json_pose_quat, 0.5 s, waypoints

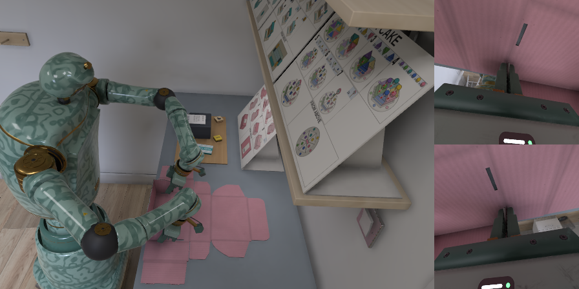R 450 -250 18, -42 0 -91, 0 -100 0, 5. L 451 -24 19, -43 0 -90, 1 -100 0, 3. Base. Camera 584 -935 993, 4 78 -62, 100 0 6
{"right": {"position": [0.450, -0.250, 0.018], "rotation": [0.001, 0.976, -0.001, -0.217], "gripper": 0.005}, "left": {"position": [0.451, -0.024, 0.019], "rotation": [0.001, 0.975, 0.003, -0.221], "gripper": 0.003}, "base": [0.000, 0.000, 0.000]}

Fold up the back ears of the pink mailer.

{"right": {"position": [0.452, -0.254, 0.050], "rotation": [0.001, 0.983, -0.001, -0.183], "gripper": 0.030}, "left": {"position": [0.453, -0.020, 0.050], "rotation": [0.000, 0.982, 0.000, -0.189], "gripper": 0.030}}
